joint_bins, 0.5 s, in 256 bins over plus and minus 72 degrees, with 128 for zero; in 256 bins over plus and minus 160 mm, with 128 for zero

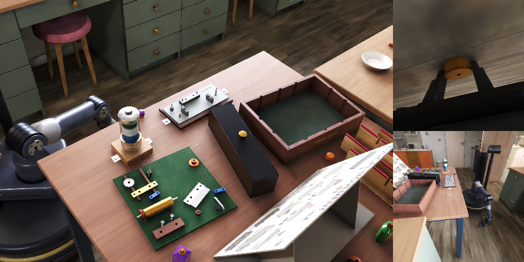R joints -48 108 41 -48 56 143, 472 257 20, 34 -55 -77, 85 53 0, 46. Torso joints 21. Base. Camera 559 -1103 1745, 10 69 -72, 99 -9 5

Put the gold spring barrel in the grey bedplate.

133 119 141 134 113 122 85 128 128 128 128
